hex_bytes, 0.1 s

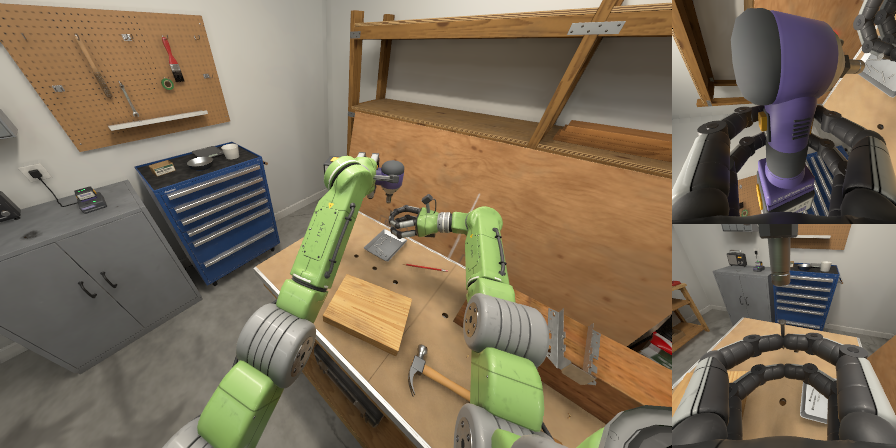R 176 460 594, -83 31 45, 47 -3 88, 0, tips 18 -7 131, 18 7 131, -18 6 131, -18 -6 131. L 97 304 623, 29 37 88, -8 93 -36, 44, tips 19 38 146, 18 -23 145, -18 -24 146, -18 32 146. Base. Camera 706, 0 62 78, 100 0 0

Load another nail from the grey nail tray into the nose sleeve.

7FF806814800800800FFC8008008008008008008008008008008008007EC80480E800800800C418008008008008008008008008008008008007077267BB
